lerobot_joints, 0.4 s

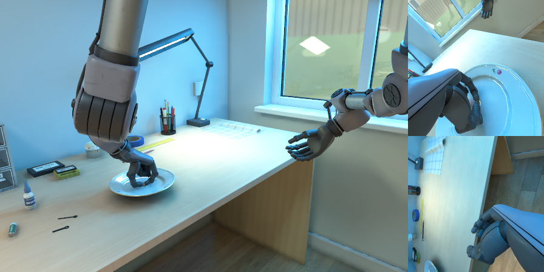R joints 10 14 71 65 -70 53, 480 -196 98, -2 99 -17, 53 -13 -84, 27, tips 15 26 124, 22 68 126, 5 68 125, -13 68 122, -33 69 110. L joints -2 17 81 51 -59 -65, 407 313 18, 1 1 -100, -65 76 0, 0, tips 15 -34 108, 21 -54 110, 5 -45 63, -12 -43 55, -28 -40 51. Torso joints 586. Base. Camera -456 217 430, 95 -11 -29, -12 -99 -2
{"right_j1.pos": 9.6, "right_j2.pos": 13.9, "right_j3.pos": 71.2, "right_j4.pos": 64.7, "right_j5.pos": -69.8, "right_j6.pos": 52.7, "right_grip.pos": 28, "right_thumb_x.pos": 14.9, "right_thumb_y.pos": 25.8, "right_thumb_z.pos": 123.9, "right_index_x.pos": 22.3, "right_index_y.pos": 68.0, "right_index_z.pos": 125.7, "right_middle_x.pos": 5.0, "right_middle_y.pos": 67.7, "right_middle_z.pos": 125.0, "right_ring_x.pos": -12.7, "right_ring_y.pos": 68.2, "right_ring_z.pos": 121.5, "right_little_x.pos": -32.7, "right_little_y.pos": 69.0, "right_little_z.pos": 109.6, "left_j1.pos": -1.9, "left_j2.pos": 17.4, "left_j3.pos": 81.4, "left_j4.pos": 50.9, "left_j5.pos": -59.4, "left_j6.pos": -64.6, "left_grip.pos": 0, "left_thumb_x.pos": 15.3, "left_thumb_y.pos": -34.4, "left_thumb_z.pos": 108.5, "left_index_x.pos": 21.4, "left_index_y.pos": -53.6, "left_index_z.pos": 109.6, "left_middle_x.pos": 5.0, "left_middle_y.pos": -44.6, "left_middle_z.pos": 62.8, "left_ring_x.pos": -11.8, "left_ring_y.pos": -43.0, "left_ring_z.pos": 55.3, "left_little_x.pos": -27.6, "left_little_y.pos": -39.6, "left_little_z.pos": 50.7, "t1.pos": 586.2, "forward.pos": 0.0, "left.pos": 0.0, "turn_left.pos": 0.0}

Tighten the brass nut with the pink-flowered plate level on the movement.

{"right_j1.pos": 9.6, "right_j2.pos": 14.0, "right_j3.pos": 71.3, "right_j4.pos": 64.8, "right_j5.pos": -69.8, "right_j6.pos": 52.7, "right_grip.pos": 28, "right_thumb_x.pos": 15.1, "right_thumb_y.pos": 26.6, "right_thumb_z.pos": 124.0, "right_index_x.pos": 22.7, "right_index_y.pos": 68.1, "right_index_z.pos": 125.7, "right_middle_x.pos": 5.0, "right_middle_y.pos": 67.7, "right_middle_z.pos": 125.0, "right_ring_x.pos": -12.8, "right_ring_y.pos": 68.7, "right_ring_z.pos": 121.5, "right_little_x.pos": -32.1, "right_little_y.pos": 68.5, "right_little_z.pos": 109.6, "left_j1.pos": 10.1, "left_j2.pos": 16.9, "left_j3.pos": 67.6, "left_j4.pos": 54.5, "left_j5.pos": -80.2, "left_j6.pos": -96.2, "left_grip.pos": 0, "left_thumb_x.pos": 16.2, "left_thumb_y.pos": -41.5, "left_thumb_z.pos": 105.4, "left_index_x.pos": 20.5, "left_index_y.pos": -46.8, "left_index_z.pos": 105.5, "left_middle_x.pos": 5.0, "left_middle_y.pos": -44.6, "left_middle_z.pos": 62.7, "left_ring_x.pos": -11.6, "left_ring_y.pos": -42.6, "left_ring_z.pos": 55.6, "left_little_x.pos": -27.4, "left_little_y.pos": -39.7, "left_little_z.pos": 50.7, "t1.pos": 586.1, "forward.pos": 0.0, "left.pos": 0.0, "turn_left.pos": 0.0}
